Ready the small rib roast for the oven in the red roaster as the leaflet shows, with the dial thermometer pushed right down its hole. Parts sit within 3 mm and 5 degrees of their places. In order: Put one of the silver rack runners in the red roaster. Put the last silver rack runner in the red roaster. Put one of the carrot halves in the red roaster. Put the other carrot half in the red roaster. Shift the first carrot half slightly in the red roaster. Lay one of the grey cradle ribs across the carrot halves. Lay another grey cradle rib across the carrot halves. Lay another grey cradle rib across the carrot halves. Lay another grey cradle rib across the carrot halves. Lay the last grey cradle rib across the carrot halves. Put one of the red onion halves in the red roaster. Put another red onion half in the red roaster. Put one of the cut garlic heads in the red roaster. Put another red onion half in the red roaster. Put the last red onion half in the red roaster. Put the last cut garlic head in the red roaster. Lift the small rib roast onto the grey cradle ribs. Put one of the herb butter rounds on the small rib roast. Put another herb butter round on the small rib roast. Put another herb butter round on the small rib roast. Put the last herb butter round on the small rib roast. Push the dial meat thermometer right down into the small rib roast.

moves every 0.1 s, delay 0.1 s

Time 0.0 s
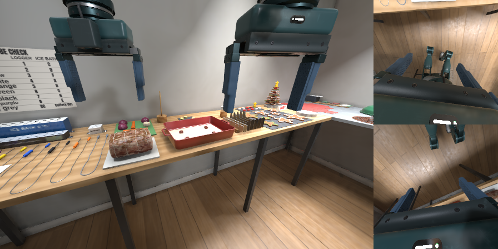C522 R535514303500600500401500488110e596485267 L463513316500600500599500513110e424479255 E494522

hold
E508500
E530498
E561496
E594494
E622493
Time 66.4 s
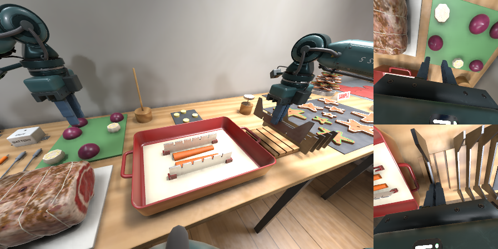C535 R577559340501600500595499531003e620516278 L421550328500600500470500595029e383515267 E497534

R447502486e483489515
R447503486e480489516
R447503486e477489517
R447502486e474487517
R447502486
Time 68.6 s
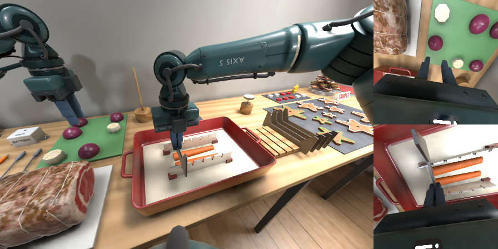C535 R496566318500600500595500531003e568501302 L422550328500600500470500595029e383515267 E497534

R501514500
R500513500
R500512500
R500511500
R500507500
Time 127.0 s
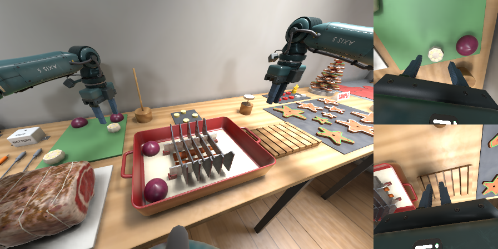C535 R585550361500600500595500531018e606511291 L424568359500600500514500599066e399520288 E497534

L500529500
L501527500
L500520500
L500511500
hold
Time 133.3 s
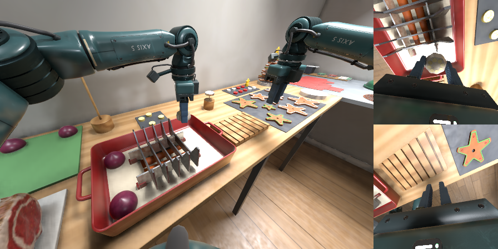C535 R585550361500600500595500531018e606511291 L502558343500600500486500599048e440509300 E497534

L528531495500497500500
L518531497
L509526498
L504519499
L501510500
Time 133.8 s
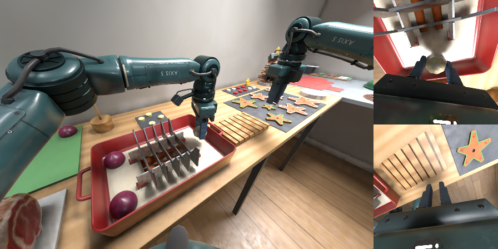C535 R585550361500600500595500531018e606511291 L515573340500600499482501598048e450515302 E497534

L500504500
hold
L500500500
hold
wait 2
L500508499501499500500
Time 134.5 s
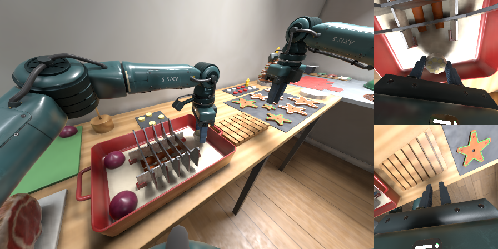C535 R585550361500600500595500531018e606511291 L515576340500600500482500598048e450517303 E497534

L500516499
L500517500
L500512501
L500507500
hold
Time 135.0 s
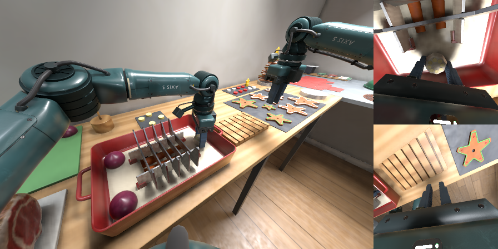C535 R585550361500600500595500531018e606511290 L515582340500600500481500598048e449519304 E497534

hold
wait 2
L500502500500500500510
hold
hold
L500500500
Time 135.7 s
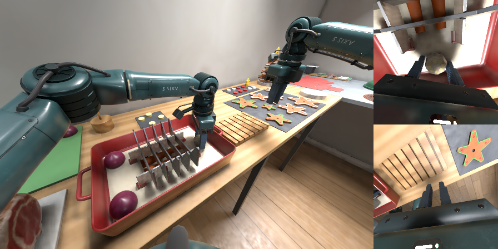C535 R585550361500600500595500531018e606511291 L515582340500600500481500598058e449520304 E497534

hold
hold
L500490500
L500479500
L500466500
L500456499
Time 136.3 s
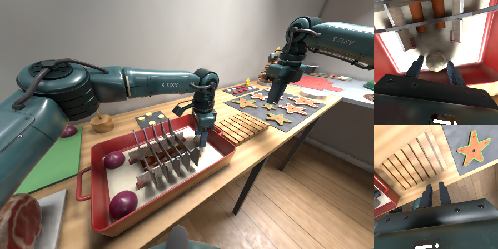C535 R585550361500600500595500531018e606511291 L515578340500600501481499598058e449518303 E497534

L500449499e507476490
L499448499500500500518e509476490
L496448500e507478489
L489451499
L476458498500503500500
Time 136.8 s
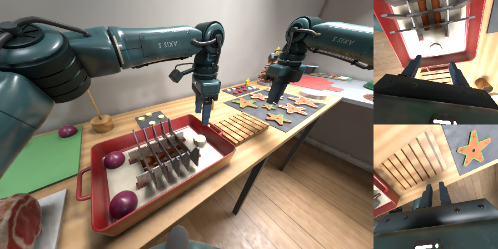C535 R585550361500600500595500531018e606511291 L514552340500600501481499598074e452506298 E497534

L462469499500505501500
L453483498499507500500
L449493498499507500500
L447499498500507500500
L447501498500507501500
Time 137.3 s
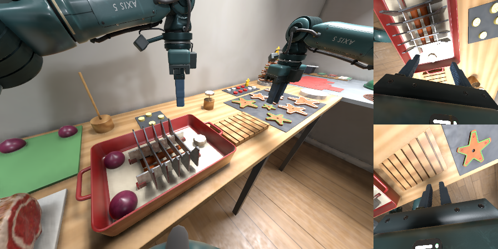C535 R585550361500600500595500531018e606511291 L494538339500600500490500599076e436501295 E497534

L447502497499507501500
L447501498499507500500e458504486
L446501498500507500500
L446501497500507500500
L447502498499507500500e467505481
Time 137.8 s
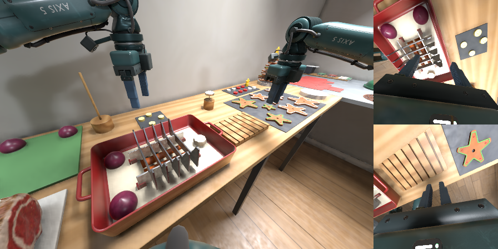C535 R585550361500600500595500531018e606511291 L466538337500600501503499600076e412503288 E497534

L448501498500507501500e471501478
L448500497500507501500e472504479
L447501497500507500500e473509481
L447501498500507500500e477506481
L447501498500507500500e480503479
